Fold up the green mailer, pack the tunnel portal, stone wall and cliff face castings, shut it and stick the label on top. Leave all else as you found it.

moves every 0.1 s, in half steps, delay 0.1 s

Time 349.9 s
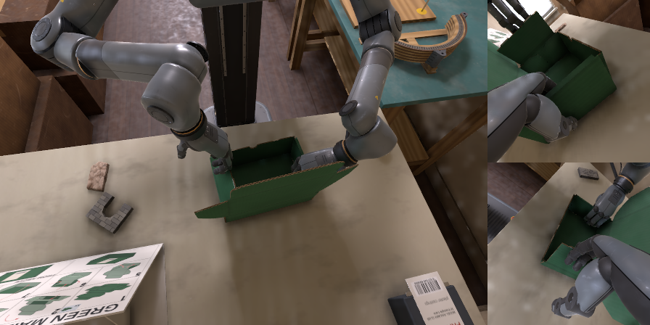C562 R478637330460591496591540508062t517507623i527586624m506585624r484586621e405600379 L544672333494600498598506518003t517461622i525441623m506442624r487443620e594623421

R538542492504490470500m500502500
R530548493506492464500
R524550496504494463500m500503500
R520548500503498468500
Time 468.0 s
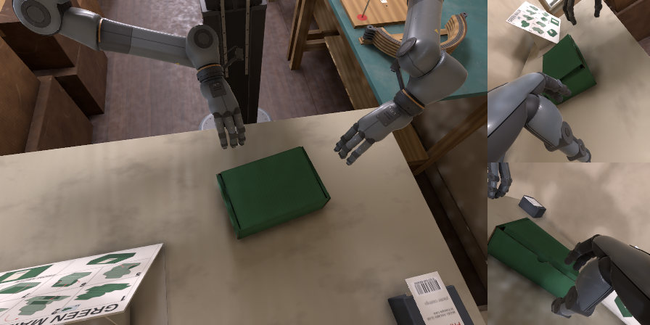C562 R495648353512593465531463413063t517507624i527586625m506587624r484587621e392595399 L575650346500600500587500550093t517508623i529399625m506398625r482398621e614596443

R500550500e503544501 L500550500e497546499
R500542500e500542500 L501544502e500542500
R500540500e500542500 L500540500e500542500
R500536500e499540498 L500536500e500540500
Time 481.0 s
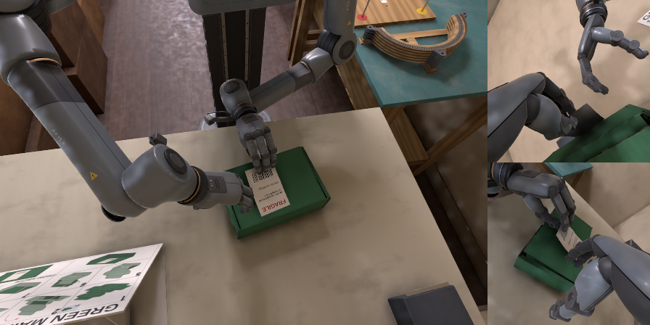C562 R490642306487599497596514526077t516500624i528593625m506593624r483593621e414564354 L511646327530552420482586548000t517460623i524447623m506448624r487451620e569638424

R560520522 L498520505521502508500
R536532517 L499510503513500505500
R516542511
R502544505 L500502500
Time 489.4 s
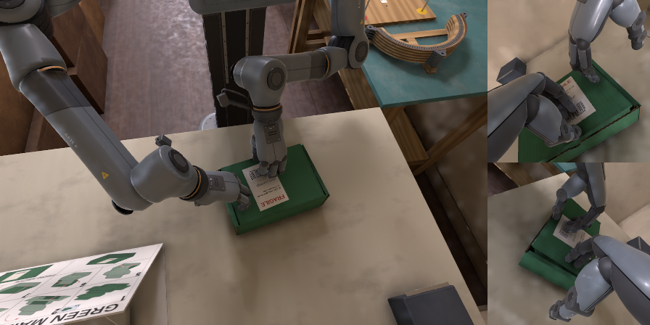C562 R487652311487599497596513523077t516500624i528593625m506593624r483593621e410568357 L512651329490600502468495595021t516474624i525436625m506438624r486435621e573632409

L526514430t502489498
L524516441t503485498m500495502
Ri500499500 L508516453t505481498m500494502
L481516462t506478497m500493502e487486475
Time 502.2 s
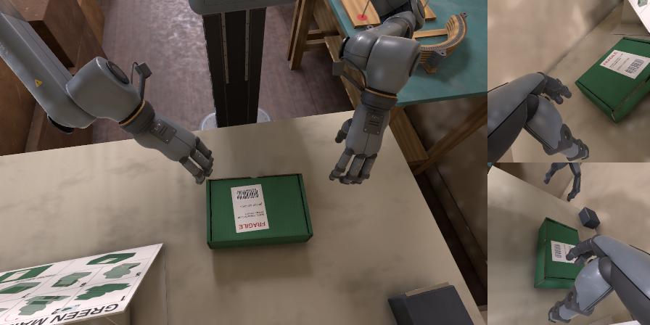C562 R470632325500600500591500460083t516497624i528596624m506597624r483596621e385550386 L555634327489599502517500599083t516503623i528404625m506403624r483403621e607617425

hold
hold
hold
hold
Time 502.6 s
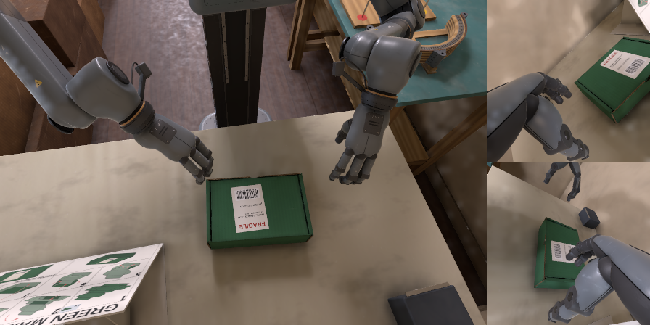C562 R470632325500600500591500460083t516497624i528596624m506597624r483596621e385550386 L555634327489599502517500599083t516503623i528404625m506403624r483403621e607617425

hold
hold
hold
hold
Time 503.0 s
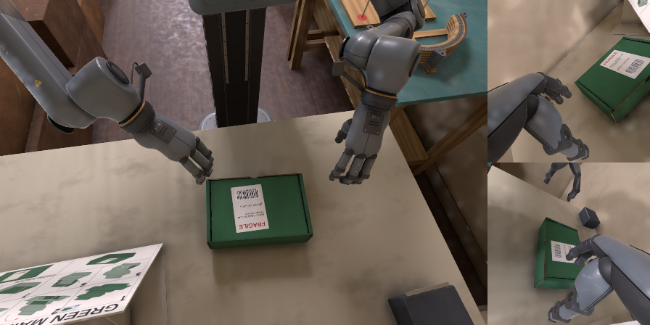C562 R470632325500600500591500460083t516497624i528596624m506597624r483596621e385550386 L555634327489599502517500599083t517503623i528404625m506403624r483403621e607617425

done
